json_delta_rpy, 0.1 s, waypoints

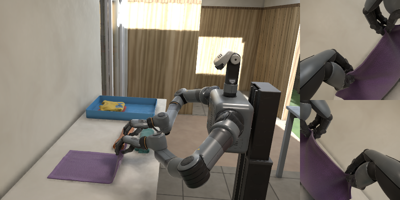R 570 -67 960, 60 0 -80, 77 27 58, 0, tips 15 44 121, 24 54 124, 6 54 124, -13 49 121. L 572 104 952, 60 1 -80, -77 27 -57, 0, tips 16 -41 122, 24 -56 125, 6 -54 124, -13 -50 121. Base. Camera 312 1264 1605, 10 -95 -30, -99 -11 3

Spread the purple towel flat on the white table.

{"right": {"position": {"x": -17.7, "y": -3.0, "z": -17.2}, "rotation": {"roll": -0.1, "pitch": -3.2, "yaw": -0.4}, "thumb": {"thumb_x": 5.6, "thumb_y": 26.5, "thumb_z": -14.0}, "index": {"index_x": -1.8, "index_y": -18.1, "index_z": -8.7}, "middle": {"middle_x": 0.0, "middle_y": -9.2, "middle_z": -4.4}, "ring": {"ring_x": -0.1, "ring_y": -0.1, "ring_z": 0.0}}, "left": {"position": {"x": -13.2, "y": 2.5, "z": -12.5}, "rotation": {"roll": 0.3, "pitch": -3.1, "yaw": -0.1}, "thumb": {"thumb_x": 5.8, "thumb_y": -28.8, "thumb_z": -15.1}, "index": {"index_x": -2.0, "index_y": 19.7, "index_z": -9.0}, "middle": {"middle_x": 0.0, "middle_y": 8.9, "middle_z": -4.2}, "ring": {"ring_x": -0.1, "ring_y": 0.1, "ring_z": 0.0}}, "base": {"forward": -0.2, "left": 0.0, "turn_left": 0.0}}
